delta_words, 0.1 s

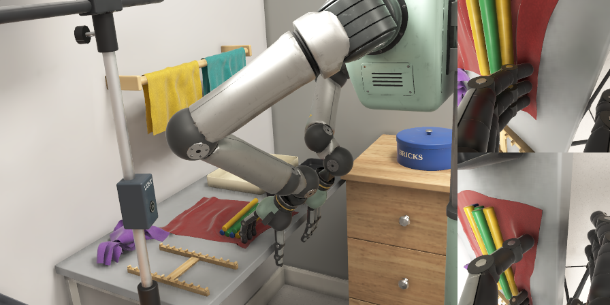R 115 625 1309, -54 77 35, 64 64 -42, 65, tips 0 -9 143, 23 74 147, 0 74 147, -23 74 147. L 6 623 1189, -54 76 35, 64 65 -41, 83, tips 0 91 136, 23 -10 147, 0 -9 147, -23 -10 147. Base. Camera 1393, -3 31 95, 100 9 0

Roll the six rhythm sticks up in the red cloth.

R near 1 tipaway 0 close 1t500500500i500499500m500499500r500500500 L right 3 down 1 near 2 tipaway 0 close 1t500500500i500500500m500500500r500500500 B500500500
